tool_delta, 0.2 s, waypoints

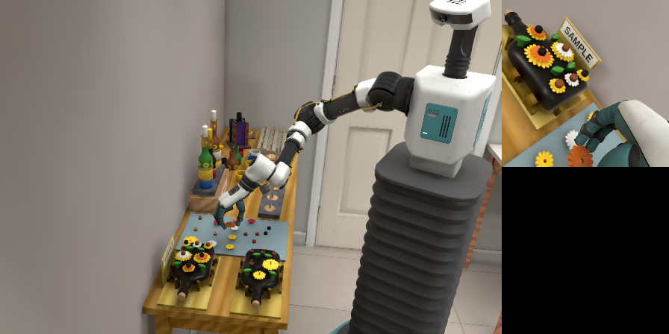R -37 885 1341, 0 100 0, -96 0 -29, 32, tips 15 23 124, 24 70 125, 7 71 125, -10 43 56, -22 41 51. Base. Camera 977, 2 45 89, 100 -4 0

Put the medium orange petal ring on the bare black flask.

R556481491501500499486t501509498i499495499m500495498r500501500l501499501 B499500500
